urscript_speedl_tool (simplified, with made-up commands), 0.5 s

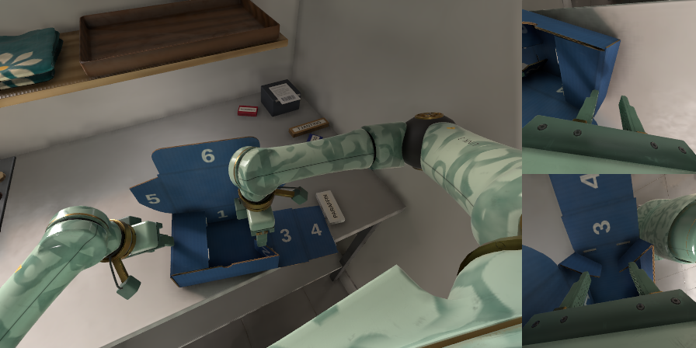R -7 539 277, 1 100 1, 21 1 -98, 69. L -227 535 231, 19 92 35, -95 27 -17, 38. Base. Camera 622, 0 78 63, 100 0 0

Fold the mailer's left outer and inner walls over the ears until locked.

right: speedl(in_tool([-0.001, -0.001, -0.001, -0.01, 0.00, 0.00]), a=5)
right: rq_move(95)
left: speedl(in_tool([-0.001, -0.002, -0.001, -0.02, -0.04, 0.01]), a=5)
left: rq_move(160)
set_base([0.001, 0.000, -0.003])
